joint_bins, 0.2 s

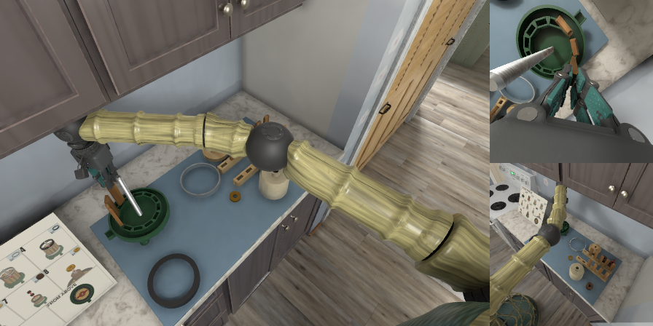R joints 93 -1 89 39 92 92 -75, 980 100 221, 0 -1 -100, 90 43 -1, 9. Torso joints 758. Base. Camera 336 187 923, 42 -46 -78, -74 -68 0

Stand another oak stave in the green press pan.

128 127 128 128 128 128 129 0 128 128 128 128
